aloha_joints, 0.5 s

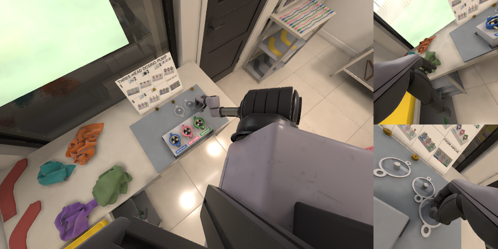R joints -34 30 84 -15 -25 70, 237 -518 831, 0 0 -100, 82 -57 0, 7, tips 15 35 124, 21 57 125, 5 58 125, -12 43 56, -28 40 51. L joints -39 2 143 13 -69 -19, 250 240 1022, 0 0 -100, -94 34 0, 96, tips 15 12 123, 26 -105 124, 5 -106 125, -16 -106 122, -40 -102 103. Torso joints 647. Base. Camera 177 -49 1732, 10 -30 -95, -94 -33 0
[-0.688, 0.042, 2.501, 0.231, -1.201, -0.329, 1.00, 0.015, 0.012, 0.123, 0.026, -0.105, 0.124, 0.005, -0.106, 0.125, -0.016, -0.106, 0.122, -0.040, -0.102, 0.103, -0.602, 0.523, 1.467, -0.261, -0.438, 1.222, 0.07, 0.015, 0.035, 0.124, 0.021, 0.057, 0.125, 0.005, 0.058, 0.125, -0.012, 0.043, 0.056, -0.028, 0.040, 0.051, 0.647, 0.000, 0.000, 0.000]

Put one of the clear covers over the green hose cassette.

[-0.689, 0.046, 2.501, 0.232, -1.199, -0.326, 1.00, 0.015, 0.012, 0.123, 0.026, -0.105, 0.124, 0.005, -0.106, 0.125, -0.016, -0.106, 0.122, -0.040, -0.102, 0.103, -0.734, 0.597, 1.698, -0.255, -0.571, 1.299, 0.00, 0.017, 0.055, 0.116, 0.020, 0.047, 0.121, 0.005, 0.048, 0.121, -0.012, 0.042, 0.056, -0.027, 0.039, 0.052, 0.647, 0.000, 0.000, 0.000]
